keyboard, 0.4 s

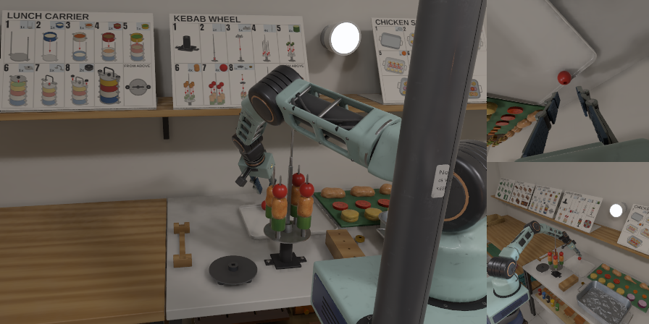R 85 520 1235, 25 79 56, -91 0 41, 42. Base. Camera 603, 0 32 95, 100 -1 0

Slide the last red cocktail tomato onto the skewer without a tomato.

> d1 f27 w1
